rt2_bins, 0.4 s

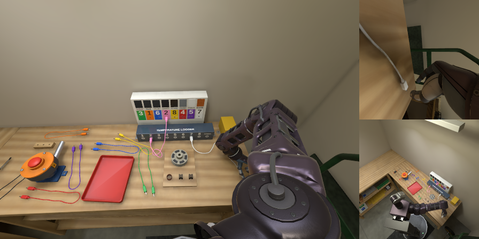R 162 -475 46, -59 30 -74, -45 -89 0, 13, tips 13 22 105, 13 57 105, 5 37 62, -8 34 55, -18 33 50. Base. Head -37 46. Camera 115 -52 725, 56 -42 -72, -60 -80 0

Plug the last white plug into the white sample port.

0 128 129 103 128 128 126 216 128 128 128 128 128 128 128 128 128 128 128 128 128 128 128 128 128 128 128 128
